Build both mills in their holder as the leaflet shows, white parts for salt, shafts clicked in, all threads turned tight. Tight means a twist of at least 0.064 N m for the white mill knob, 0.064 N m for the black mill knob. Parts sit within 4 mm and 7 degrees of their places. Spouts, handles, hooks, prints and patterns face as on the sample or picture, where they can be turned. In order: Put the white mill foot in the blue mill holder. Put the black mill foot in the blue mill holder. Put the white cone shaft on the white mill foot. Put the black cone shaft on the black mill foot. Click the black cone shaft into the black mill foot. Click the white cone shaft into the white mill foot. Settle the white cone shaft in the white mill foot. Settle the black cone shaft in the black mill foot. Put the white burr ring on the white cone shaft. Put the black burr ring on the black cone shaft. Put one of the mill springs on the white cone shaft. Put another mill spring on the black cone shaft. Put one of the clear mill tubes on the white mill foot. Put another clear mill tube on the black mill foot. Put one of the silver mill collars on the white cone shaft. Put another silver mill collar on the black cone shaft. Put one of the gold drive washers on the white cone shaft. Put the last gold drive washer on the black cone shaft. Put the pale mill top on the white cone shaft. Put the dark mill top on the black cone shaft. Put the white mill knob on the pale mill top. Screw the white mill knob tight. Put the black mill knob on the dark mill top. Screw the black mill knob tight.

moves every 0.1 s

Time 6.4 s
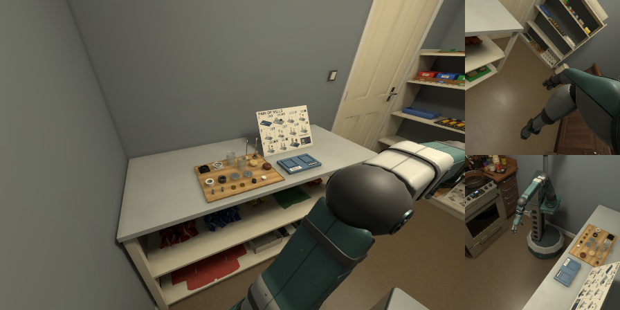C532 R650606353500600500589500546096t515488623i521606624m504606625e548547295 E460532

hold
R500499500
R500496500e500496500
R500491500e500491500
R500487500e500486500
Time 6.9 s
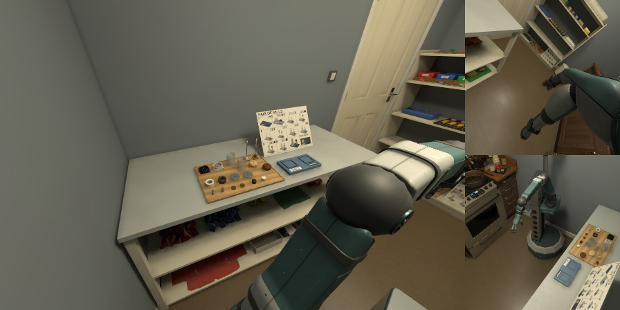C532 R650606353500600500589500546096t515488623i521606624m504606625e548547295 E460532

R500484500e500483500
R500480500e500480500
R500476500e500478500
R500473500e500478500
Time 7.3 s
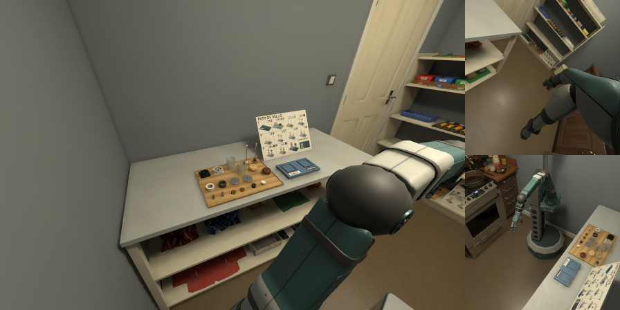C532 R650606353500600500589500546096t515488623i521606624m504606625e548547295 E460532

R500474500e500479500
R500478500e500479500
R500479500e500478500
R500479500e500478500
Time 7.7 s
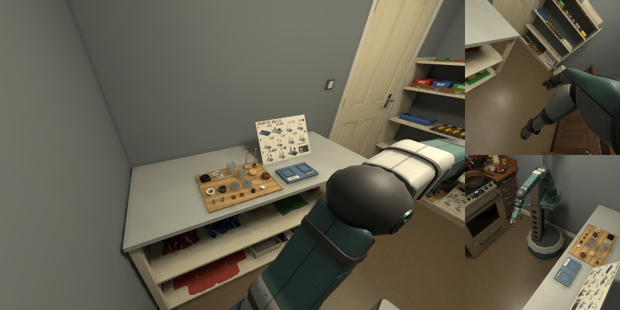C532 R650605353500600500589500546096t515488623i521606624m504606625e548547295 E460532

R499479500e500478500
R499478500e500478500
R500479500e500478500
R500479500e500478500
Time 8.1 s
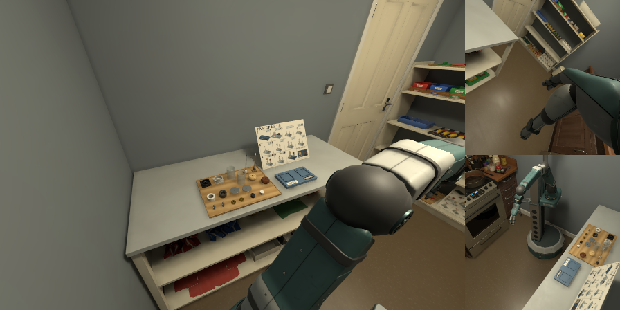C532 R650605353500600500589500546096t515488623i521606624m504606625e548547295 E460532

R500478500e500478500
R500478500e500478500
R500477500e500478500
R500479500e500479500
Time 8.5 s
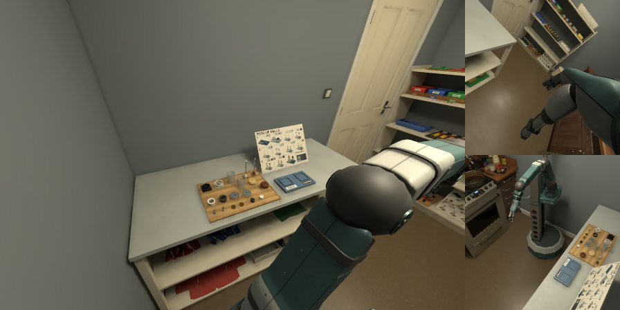C532 R650605353500600500589500546096t515488623i521606624m504606625e548547295 E460532

R500480500e500479500
R500479500e500479500
R500477500e500478500
R500477500e500478500
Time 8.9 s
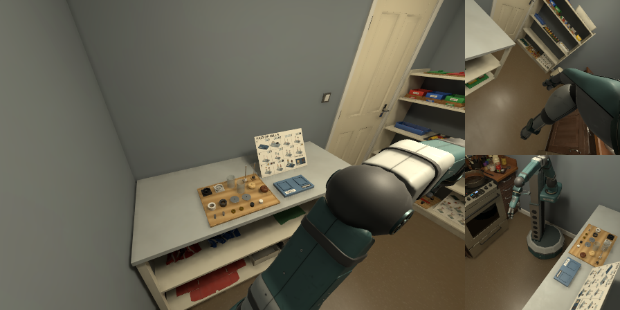C532 R650605353500600500589500546096t515488623i521606624m504606625e548547295 E460532

R500479500e500478500
R500479500e500478500
R500479500e500478500
R500478500e500478500
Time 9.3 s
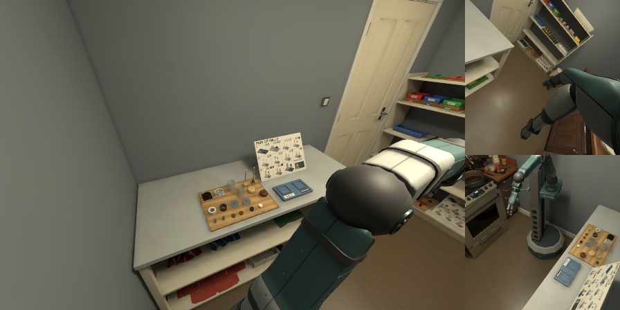C532 R650605353500600500589500546096t515488623i521606624m504606625e548547295 E460532

R500478500e500478500
R500478500e500478500
R500478500e500478500
R499478500e500478500
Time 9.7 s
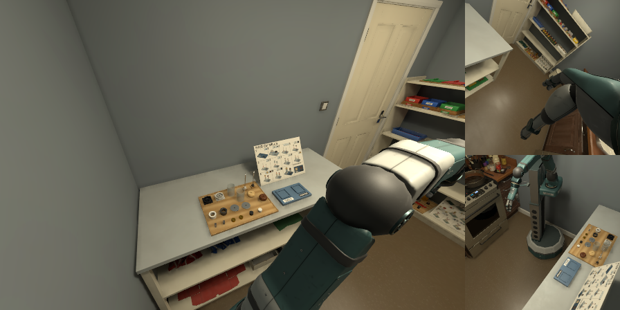C532 R650605353500600500589500546096t515488623i521606624m504606625e548547295 E460532

R499479500e500478500
R500483500e500479500
R500488500e501482500
R500492500e500489500
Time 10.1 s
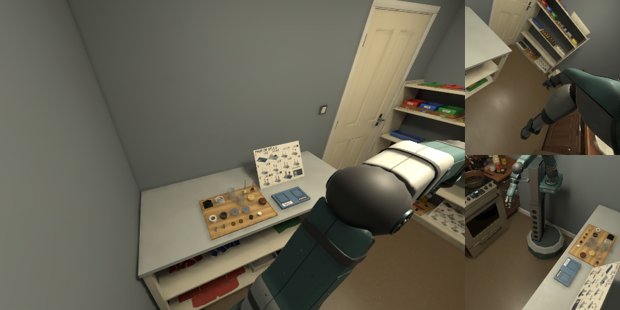C532 R650606353500600500589500546096t515488623i521606624m504606625e548547295 E460532

Re500496500
R500498500
hold
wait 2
B500500498
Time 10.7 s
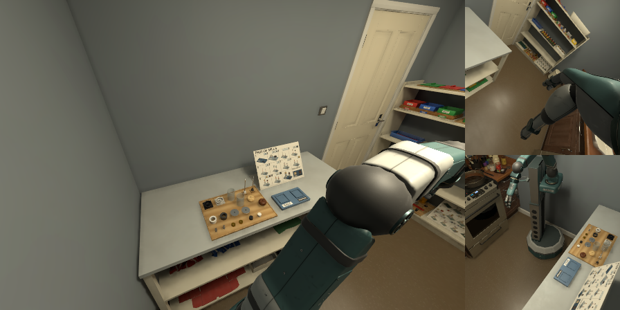C532 R650606353500600500589500546096t515488623i521606624m504606625e548547295 E460532

B501500493
B502500487
B503500480
B503500475
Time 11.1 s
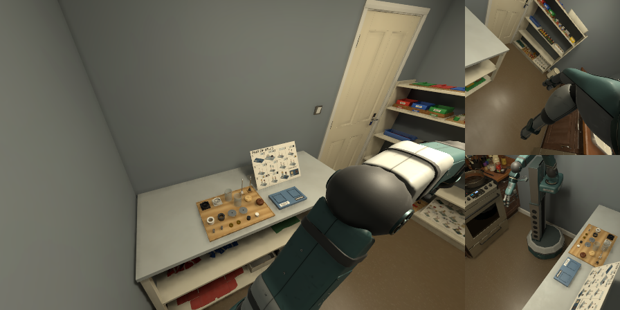C532 R650606353500600500589500546096t515488623i521606624m504606625e548547295 E460532

R500499499 B504500469
B505500464
B506500458
R500500500 B507500453
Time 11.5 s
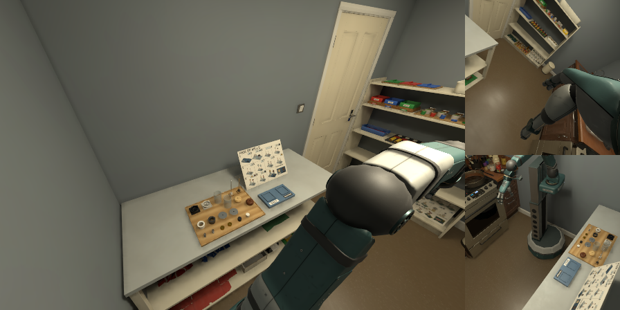C532 R650606353500600500589500546096t515488623i521606624m504606625e548547295 E460532

B507500447
B508500443
B508499438
B509499434
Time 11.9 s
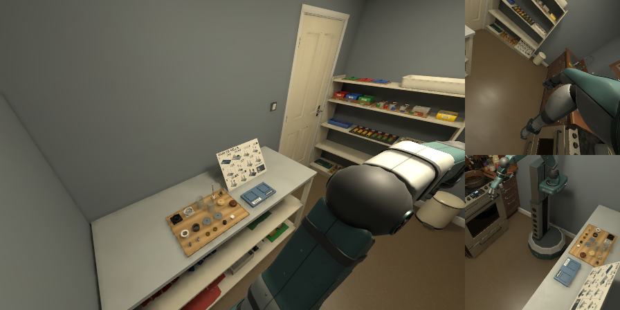C532 R650606353500600500589500546096t515488623i521606624m504606625e548547295 E460532

R500500500 B510499431
B510499428
B510499424
B511499421
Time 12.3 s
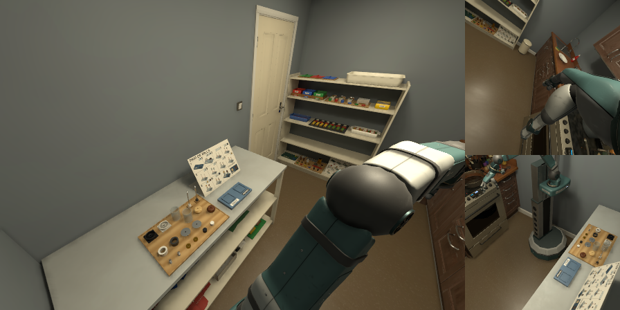C532 R650606353500600500589500546096t515488623i521606624m504606625e548547295 E460532

R501500499 B512499419
B512499417
B512499414
B512499413
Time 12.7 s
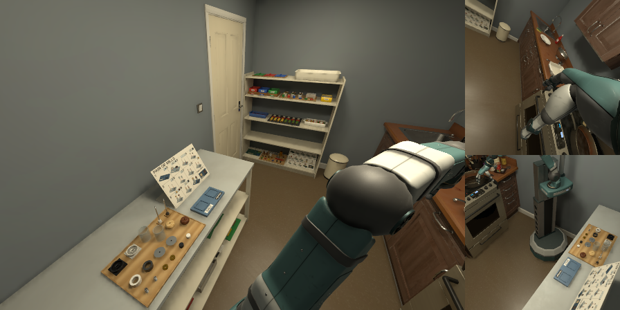C532 R650606353500600500589500546096t515488623i521606624m504606625e548547295 E460532

B512499412
B512499412
B512499411
B512499412
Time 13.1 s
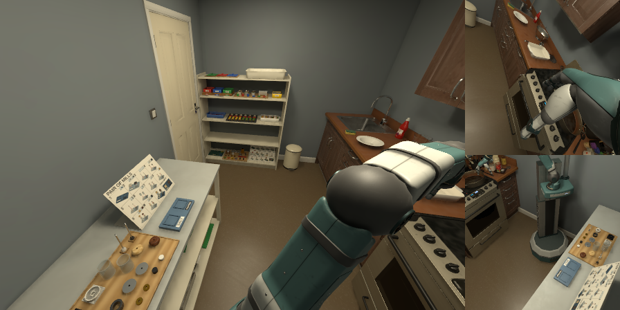C532 R650606353500600500589500546096t515488623i521606624m504606625e548547295 E460532

B512499412
B512499414
B512499415
B511499417
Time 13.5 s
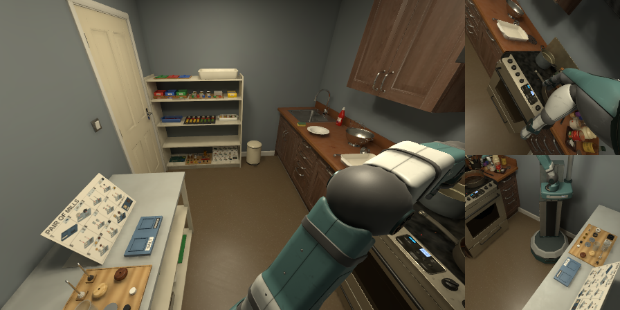C532 R650606353500600500589500546096t515488623i521606624m504606625e548547295 E460532

B511499419
B511499422
B511499425
B510499429
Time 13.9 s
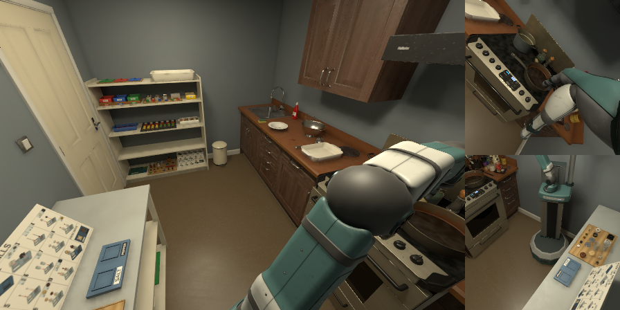C532 R650606353500600500589500546096t515488623i521606624m504606625e548547295 E460532

B509499432
B508499436
B508499440
R500499500 B508499445
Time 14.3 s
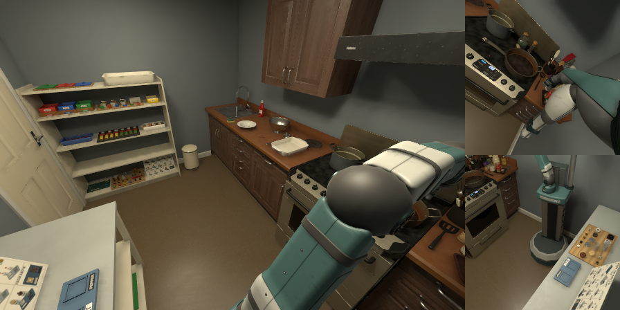C532 R650606353500600500589500546096t515488623i521606624m504606625e548547295 E460532

B507499450
R499500500 B506499455
B505499461
R500500500 B505499466
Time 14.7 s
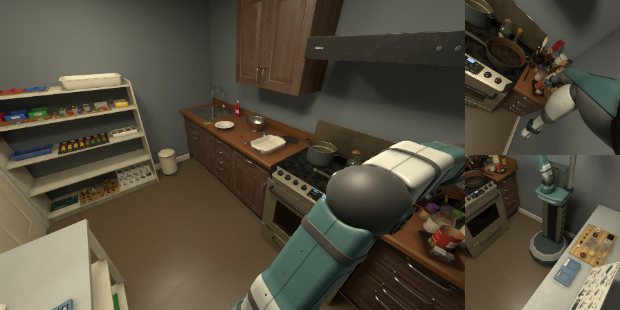C532 R650606353500600500589500546096t515488623i521606624m504606625e548547295 E460532

B504499471
B503499477
R500500500 B502499483
R500500500 B501499489
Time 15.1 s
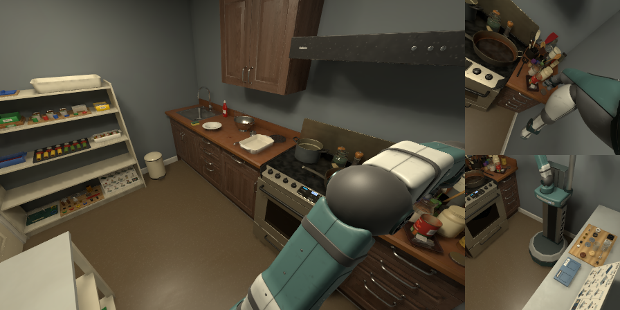C532 R650606353500600500589500546096t515488623i521606624m504606625e548547295 E460532

hold
hold
hold
B500500500 E504501
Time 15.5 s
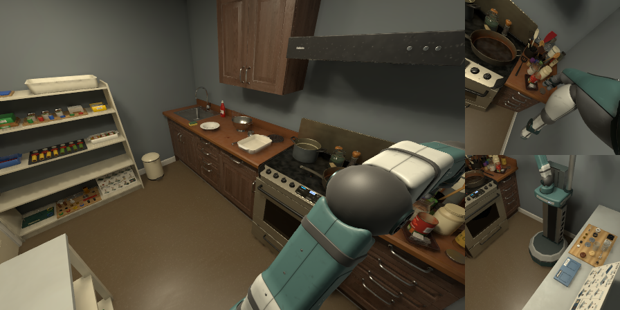C532 R650606353500600500589500546096t515488623i521606624m504606625e548547295 E460532

E518505
E542513
E572522
E602531
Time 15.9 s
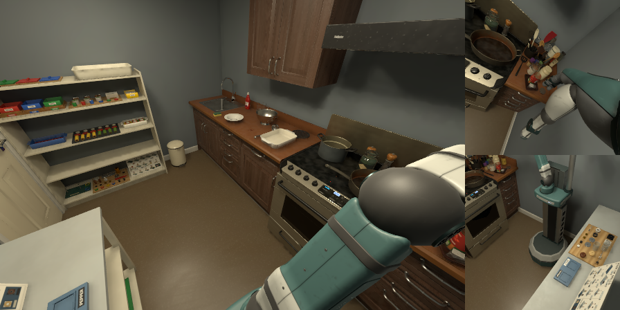C535 R671605323500600500596500529096t515488623i521606624m504606625e560546286 E471535

E629538
E649544
E663548
E670550
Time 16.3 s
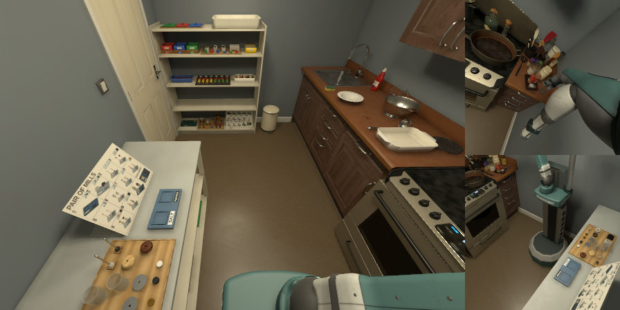C546 R695601208500600500595500468096t515488623i521606624m504606625e583541242 E507546

E670550
E661548
E646544
E624537
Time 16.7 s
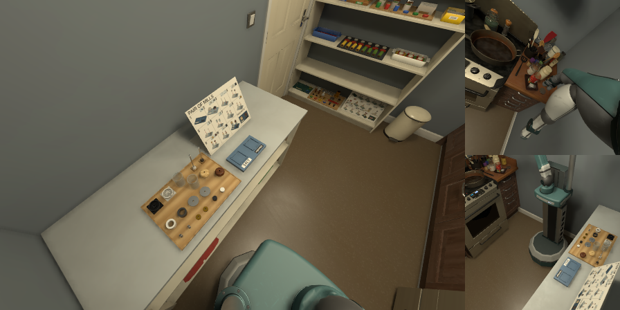C557 R640597094500600500554500416096t515488623i521606624m504606625e573538190 E545557

E597529
E566519
hold
hold
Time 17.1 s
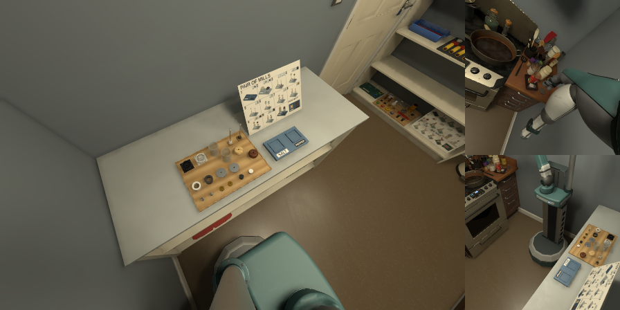C562 R596595062500600500528500404096t515488623i521606624m504606625e559536173 E561562

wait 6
Ri501500500
Ri502500500m501500500
Rm502500500
Rm502500500
hold
Ri501500500
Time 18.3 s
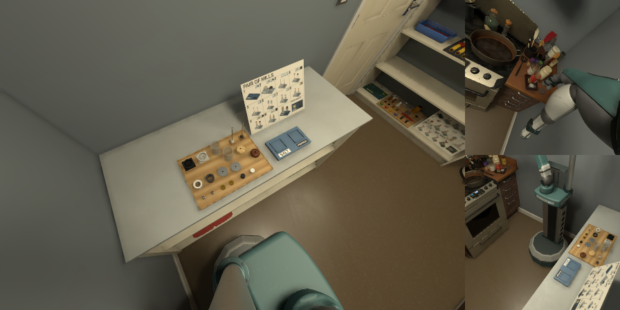C562 R594595061500600500527500404096t515488623i524605624m506606625e558536173 E562562

hold
hold
R506501505500499500500t500510501i500492501m500489500
R513502512500497500500t500511501m500488500
R524503522500495500500t500508501i500493501m500489500
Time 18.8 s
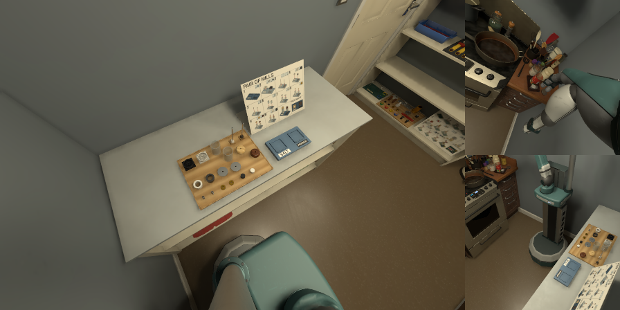C562 R597596064500600500530500405085t515497624i524598625m506596625e559535174 E562562

R533504530500492500500t500505500i500495500
R543506539500490500500i500498500m500499500
R550507545500488500500t500507501i500497500m500498500
R553508549500487500500t500502500i500499500
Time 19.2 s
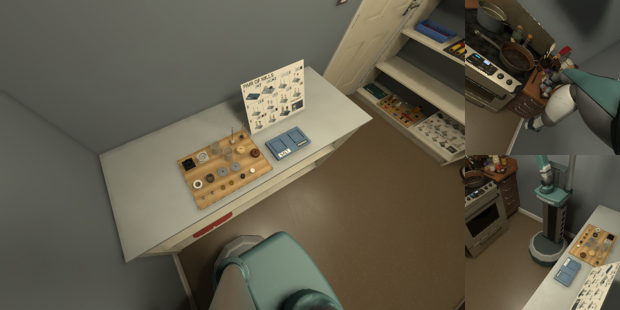C562 R615599081500600500544500410077t515502625i524594626m506593625e560532183 E562562

R552508550501487500500t500499500m500499500
R550508552501487500500i500499500
R548508555500486500500t500498500m500501500
R546509558500486500500
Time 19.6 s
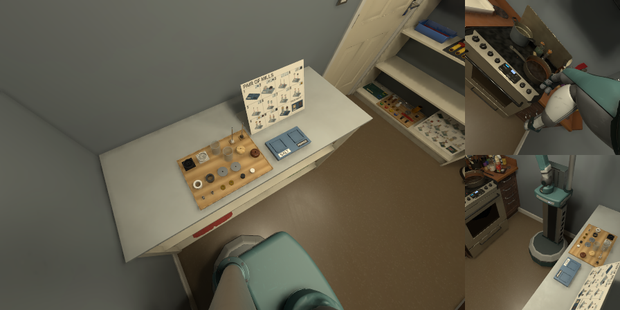C562 R634602103500600499561500421078t515500625i524593626m506593625e561530191 E562562

R544509560501486500500
R541509561501486500500
R539509563501486499500
R536509565500485499500
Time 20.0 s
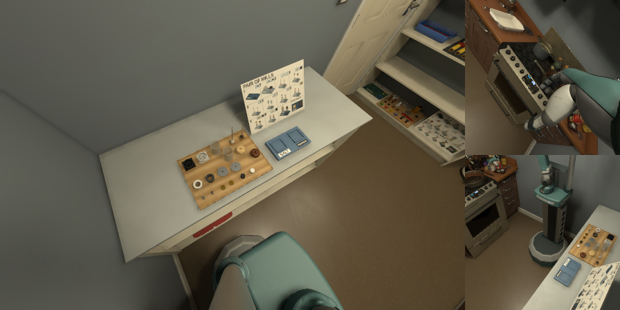C562 R649606128500600500576500435078t515500625i524593626m506593625e561529198 E562562

R533510567500485500500
R530510568501485500500
R527510569501485500500
R523509571501484500500
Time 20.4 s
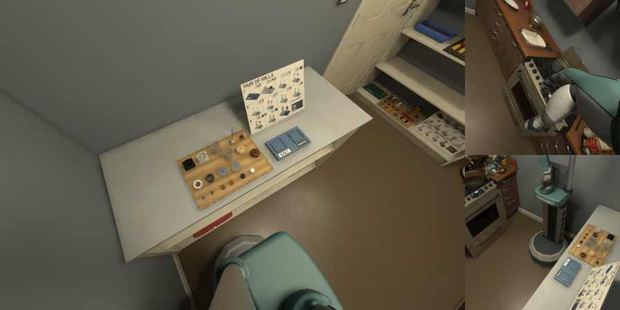C562 R660610155500600500589500454078t515500625i524593626m506593625e559528203 E562562

R520510572501484500500
R516510572501484500500
R514511573501484499500
R510511574501483499500
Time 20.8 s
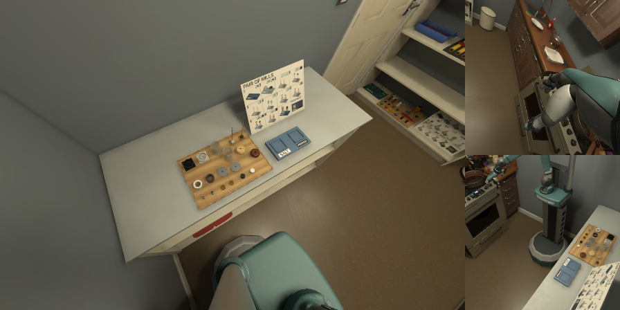C562 R665615184500600500597500476078t515500625i524593626m506593625e558527207 E562562

R507511575501483500500
R503511575501483500500
R500510575501483500500
R495511575501483500500
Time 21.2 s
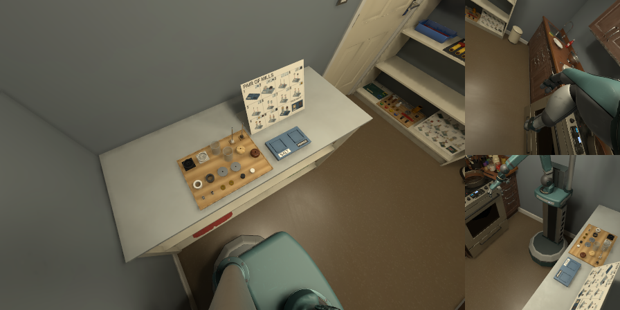C562 R665619213500600499600500501078t515500625i524593626m506593625e557527209 E562562

R492511575501483500500
R489511574501483500500
R486511573501483500500
R482512572501483500500
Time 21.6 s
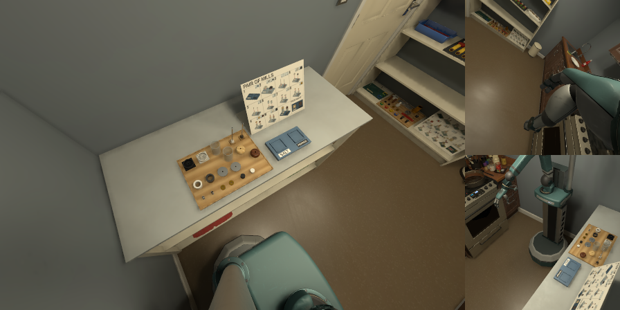C562 R660624241500600499597500525078t515500625i524593626m506593625e558527212 E562562

R479512572501483500500
R476511571501483500500
R472511570501483500500
R469512568501483500500
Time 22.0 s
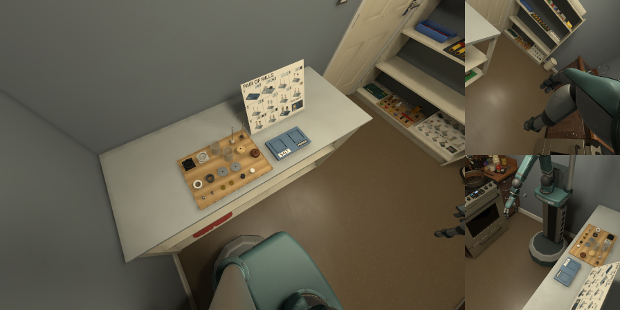C562 R649629269500600500588500548078t515500625i524593626m506593625e560528216 E562562

R466512567501483500500
R463511565501483500500
R460511564500483501500
R457511562501483501500
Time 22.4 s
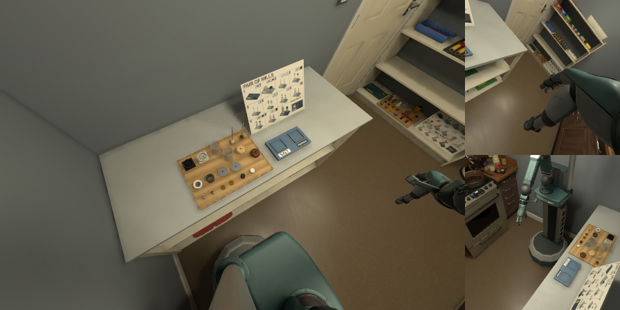C562 R634634294500600499573501568078t515500625i524593626m506593625e562529222 E562562

R455512560501484500500
R451512557501484500500
R449511555501484500500
R447511552501484501500
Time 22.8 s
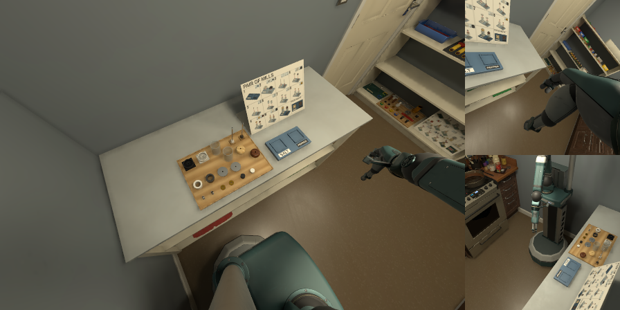C562 R615638316501600500555500583078t515500625i524593626m506593625e563531231 E562562

R444511550500484501500
R442511547501485501500
R440511544501485500500
R438511542501485500500
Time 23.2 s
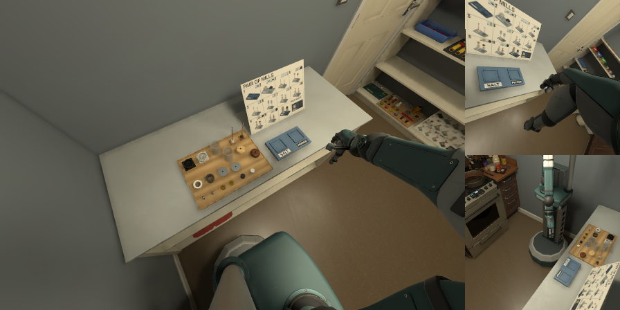C562 R591643334500600500535500594078t515500625i524593626m506593625e561534241 E562562

R441510537500486500500
R460507523500491501500
R483503509
R496500502
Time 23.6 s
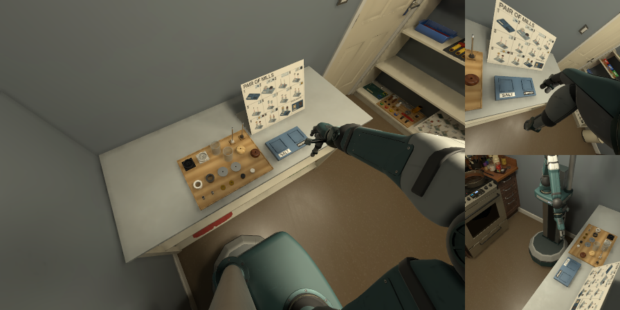C562 R578645341500600499525500597078t515500625i524593626m506593625e558536247 E562562

hold
hold
hold
R499500500
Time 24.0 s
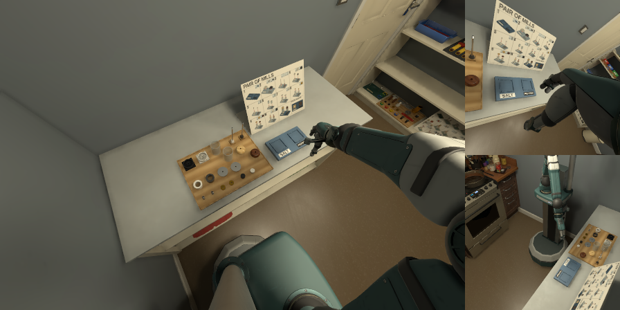C562 R578645341500600500525500597078t515500625i524593626m506593625e557536247 E562562

hold
hold
hold
R475504512500494500500
R449509524500488500500
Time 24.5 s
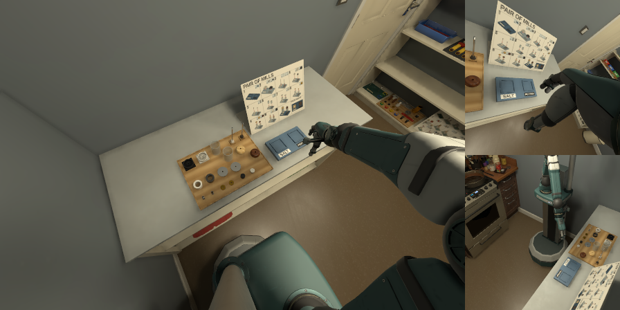C562 R574646343500600500522500597078t515500625i524593626m506593625e556537249 E562562

R435511529500486500500
R433511527501486500500
R433510523501486500500
R431510520501487501500
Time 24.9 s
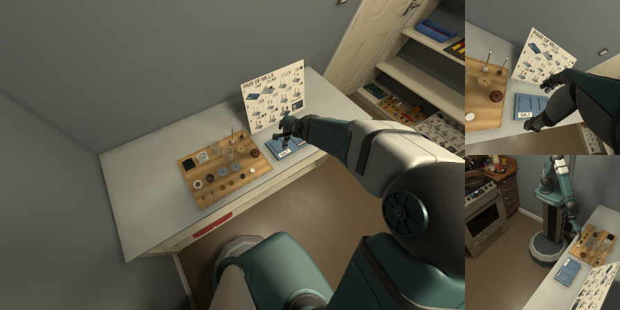C562 R548651354500600500502500600078t515500625i524593626m506593625e549541257 E562562

R428510518500487501500
R427510515500487500500
R428510511501487500500
R428510509501488501500
